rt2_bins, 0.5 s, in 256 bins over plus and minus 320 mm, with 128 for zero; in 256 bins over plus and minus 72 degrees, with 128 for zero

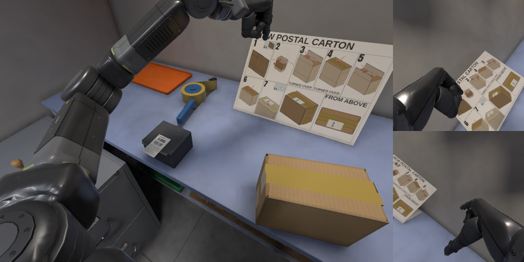R 558 -297 1115, 56 15 -82, 79 21 58, 72, tips 15 -12 123, 15 106 124, 6 44 74, -10 40 66, -21 39 60. L 648 237 1118, 45 -21 -87, -79 36 -50, 0, tips 21 -44 80, 17 -48 125, 6 -44 74, -10 -40 66, -22 -39 60. Base. Head 37 39. Camera 123 51 1304, 54 47 -70, 60 -80 -7

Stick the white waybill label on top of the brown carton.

0 128 129 128 128 128 128 65 128 128 128 128 128 128 128 128 128 128 128 128 128 128 128 127 129 128 128 128 128 255 128 128 128 128 128 128 128 128 128 128 128 128 128 128 128 77 153 155 128 128
